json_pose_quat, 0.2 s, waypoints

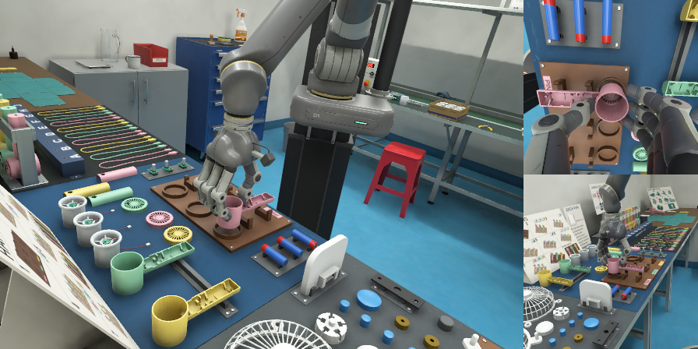R 483 -191 86, 0 0 -100, 81 -59 0, 50, tips 0 -36 176, 30 33 178, 0 37 179, -30 32 178. Base. Camera 1206 -52 502, -90 -10 -42, -16 98 12
{"arm": {"position": [0.483, -0.191, 0.086], "rotation": [0.000, 0.891, 0.454, 0.001], "gripper": 0.050, "thumb": [0.000, -0.036, 0.176], "index": [0.030, 0.033, 0.178], "middle": [0.000, 0.037, 0.179], "ring": [-0.030, 0.032, 0.178]}, "base": [0.000, 0.000, 0.000]}

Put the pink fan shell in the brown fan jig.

{"arm": {"position": [0.483, -0.190, 0.074], "gripper": 0.035, "thumb": [0.000, -0.034, 0.176], "middle": [0.000, 0.033, 0.178], "ring": [-0.030, 0.033, 0.178]}}
